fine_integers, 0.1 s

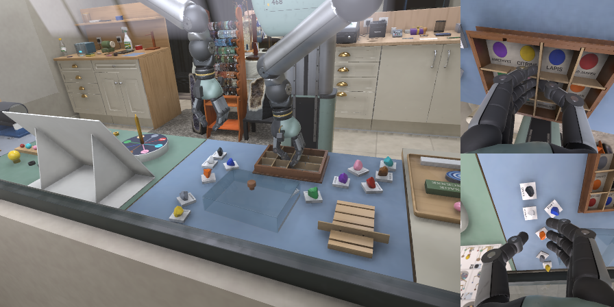R 371 -217 962, 1 0 -100, 0 100 0, 30, tips 0 -24 145, 23 23 147, 0 23 147, -23 23 147. L 313 32 831, -2 16 -99, 2 -99 -16, 0, tips 0 10 144, 23 -7 147, 0 -7 146, -23 -7 147. Base. Camera 1168 245 1310, -80 -40 -45, -41 91 -9
37089,-21665,96214,-9,31334,-68,2998,0,-2445,14472,2303,2323,14653,0,2323,14653,-2303,2323,14653,31274,3212,83145,-29814,-323,238,0,0,998,14386,2303,-661,14721,0,-717,14630,-2303,-732,14688,0,0,0

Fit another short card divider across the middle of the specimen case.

37105,-21648,96223,-8,31334,-84,3038,0,-2434,14478,2303,2333,14647,0,2333,14647,-2303,2333,14647,31263,3213,83009,-29819,-331,268,88,0,1034,14374,2303,-761,14721,0,-817,14630,-2303,-719,14660,-11,2,2
